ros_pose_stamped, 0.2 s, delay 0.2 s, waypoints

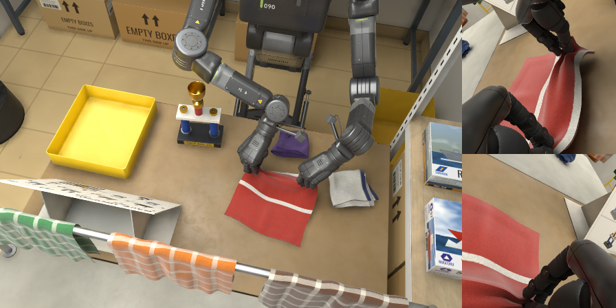R 521 10 58, 2 -1 -100, 88 -47 3, 0, tips 15 33 125, 25 47 125, 7 47 125, -10 43 56, -22 42 51. L 525 175 61, 2 -2 -100, -54 84 -3, 0, tips 14 -34 125, 22 -46 124, 7 -50 126, -10 -43 56, -22 -42 51. Base. Camera 1177 70 1173, -53 -11 -84, -22 98 1
right_pose: {position: {x: 0.5207, y: 0.0100, z: 0.0578}, orientation: {x: 0.859, y: 0.512, z: 0.007, w: 0.010}}
right_gripper: {position: 0.0000}
right_thumb: {thumb_x: 0.0146, thumb_y: 0.0332, thumb_z: 0.1246}
right_index: {index_x: 0.0247, index_y: 0.0473, index_z: 0.1248}
right_middle: {middle_x: 0.0068, middle_y: 0.0470, middle_z: 0.1251}
right_ring: {ring_x: -0.0100, ring_y: 0.0426, ring_z: 0.0559}
right_little: {little_x: -0.0218, little_y: 0.0420, little_z: 0.0510}
left_pose: {position: {x: 0.5253, y: 0.1750, z: 0.0611}, orientation: {x: -0.281, y: 0.960, z: -0.015, w: 0.006}}
left_gripper: {position: 0.0000}
left_thumb: {thumb_x: 0.0144, thumb_y: -0.0345, thumb_z: 0.1255}
left_index: {index_x: 0.0224, index_y: -0.0456, index_z: 0.1241}
left_middle: {middle_x: 0.0070, middle_y: -0.0498, middle_z: 0.1261}
left_ring: {ring_x: -0.0102, ring_y: -0.0428, ring_z: 0.0561}
left_little: {little_x: -0.0219, little_y: -0.0416, little_z: 0.0510}
base: {forward: 0.0000, left: 0.0000, turn_left: 0.000}

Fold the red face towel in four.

right_pose: {position: {x: 0.4900, y: 0.0071, z: 0.0713}, orientation: {x: 0.856, y: 0.516, z: 0.008, w: 0.011}}
right_thumb: {thumb_x: 0.0188, thumb_y: 0.0679, thumb_z: 0.1090}
right_index: {index_x: 0.0186, index_y: 0.0334, index_z: 0.1178}
right_middle: {middle_x: 0.0041, middle_y: 0.0325, middle_z: 0.1160}
right_ring: {ring_x: -0.0096, ring_y: 0.0414, ring_z: 0.0569}
right_little: {little_x: -0.0212, little_y: 0.0413, little_z: 0.0516}
left_pose: {position: {x: 0.4835, y: 0.1745, z: 0.0715}, orientation: {x: -0.284, y: 0.959, z: -0.014, w: 0.004}}
left_gripper: {position: 0.0006}
left_thumb: {thumb_x: 0.0193, thumb_y: -0.0717, thumb_z: 0.1083}
left_index: {index_x: 0.0183, index_y: -0.0316, index_z: 0.1174}
left_middle: {middle_x: 0.0043, middle_y: -0.0332, middle_z: 0.1165}
left_ring: {ring_x: -0.0101, ring_y: -0.0419, ring_z: 0.0563}
left_little: {little_x: -0.0213, little_y: -0.0409, little_z: 0.0512}
base: {forward: -0.0001, left: -0.0002, turn_left: 0.000}
